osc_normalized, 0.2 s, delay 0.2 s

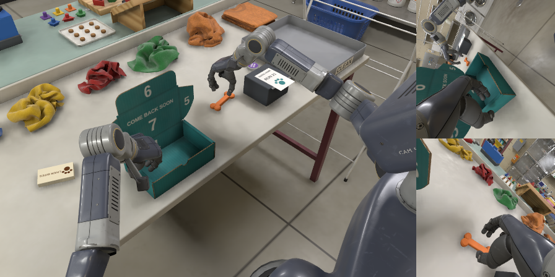R 677 -303 865, 0 -1 -100, 99 15 0, 40, tips 15 19 124, 24 74 126, 6 74 125, -10 40 66, -21 39 60. L 572 107 877, 34 5 -94, 2 100 6, 31, tips 15 -24 124, 23 -69 126, 6 -70 125, -10 -40 66, -21 -39 59. Base. Camera 37 407 1555, 51 -51 -69, -71 -71 0

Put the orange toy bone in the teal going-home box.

[0.003, -0.003, -0.081, 0.000, 0.000, 0.000, 0.30, 0.001, 0.002, 0.000, 0.001, -0.007, 0.000, 0.000, 0.000, 0.000, 0.000, 0.000, 0.000, 0.000, 0.000, 0.000, 0.000, 0.000, 0.000, 0.000, 0.000, 0.000, 0.36, 0.000, 0.000, 0.000, 0.000, 0.000, 0.000, 0.000, 0.000, 0.000, 0.000, 0.000, 0.000, 0.000, 0.000, 0.000, 0.000, 0.000, 0.000]
